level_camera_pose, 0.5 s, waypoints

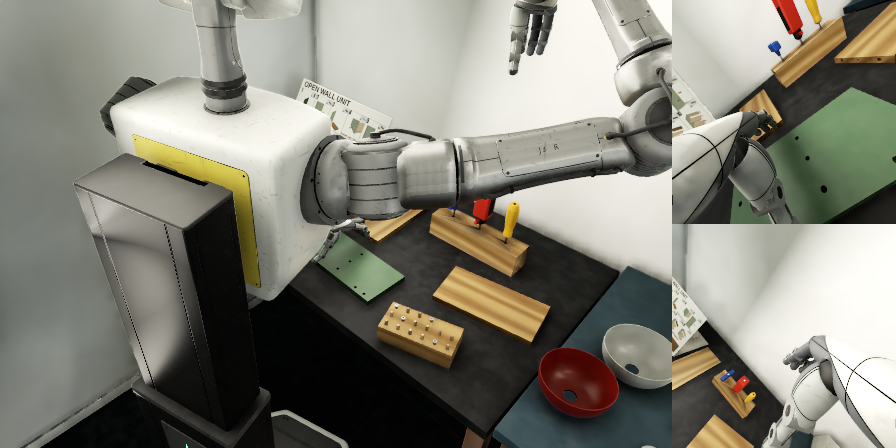R 351 360 991, 0 100 0, 50 0 87, 104, tips 9 -10 133, 25 112 135, 7 113 135, -11 113 131. L 20 955 1110, 2 100 2, -75 3 -66, 104, tips 6 38 116, 25 -139 116, 7 -139 116, -11 -139 112. Base. Camera 1736, 0 61 79, 100 0 0
R588590498500600500550500587104t500500500i500500500m500500500r500500500 L505739528502600502425503434104t500500500i500500500m500500500r500500500 B500500500

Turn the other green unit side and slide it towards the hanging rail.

L505745527502600502425503434104r500500501
